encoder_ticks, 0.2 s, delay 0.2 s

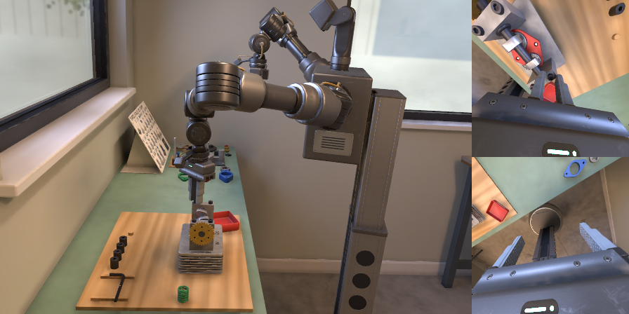R joints 131 28 -89 134 -77 39 -159, 352 -159 1273, 0 0 -100, 0 -100 0, 110. L joints 109 50 -121 124 -70 1 40, 429 337 1037, 1 0 -100, 85 -52 0, 21. Torso joints 848. Base. Camera 92 1431 1533, 19 -93 -30, -97 -22 6
3537,2365,1031,3573,1175,2495,240,110,3284,2614,671,3460,1256,2054,2501,21,848,0,0,2048

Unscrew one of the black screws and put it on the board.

3536,2365,1031,3573,1176,2494,241,110,3289,2610,661,3456,1264,2059,1824,21,848,0,0,2048
